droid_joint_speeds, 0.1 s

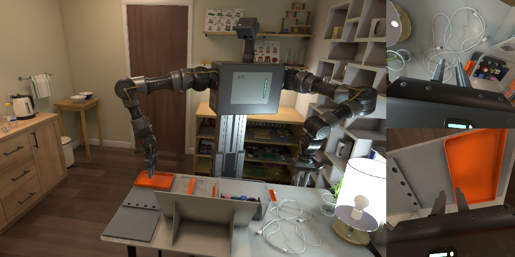R joints 41 87 -128 113 -3 -25 20, 91 -531 111, 0 0 -100, -96 29 0, 24. L joints 87 23 -118 112 -60 -17 -17, 449 158 233, 8 -5 -100, -23 -97 3, 26. Torso joints 922. Base. Camera 1248 -516 838, -92 18 -36, 18 98 3

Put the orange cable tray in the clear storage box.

[-0.19, -0.31, -0.06, -0.34, 0.26, 0.10, 0.13, 0.78, 0.00, -0.02, 0.00, -0.04, 0.00, 0.02, -0.01, 0.76, 0.000, 0.000, 0.000, 0.00]
